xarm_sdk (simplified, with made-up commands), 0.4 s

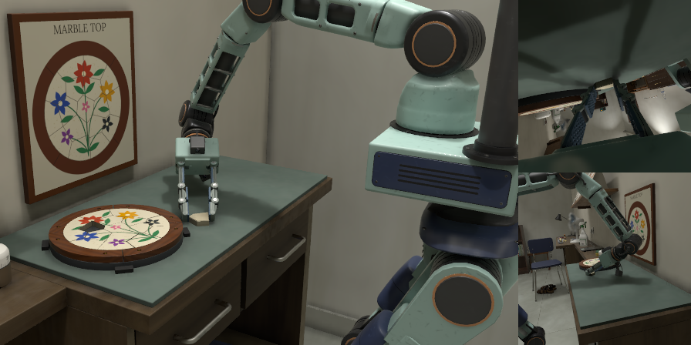R 458 80 32, -48 72 -50, -83 -55 0, 39. Base. Camera -116 1009 468, 41 -86 -31, -90 -44 4
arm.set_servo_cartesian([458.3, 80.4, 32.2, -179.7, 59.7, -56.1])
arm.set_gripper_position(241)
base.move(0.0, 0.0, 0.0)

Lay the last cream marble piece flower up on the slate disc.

arm.set_servo_cartesian([458.1, 81.2, 50.2, -179.6, 59.7, -56.1])
arm.set_gripper_position(189)
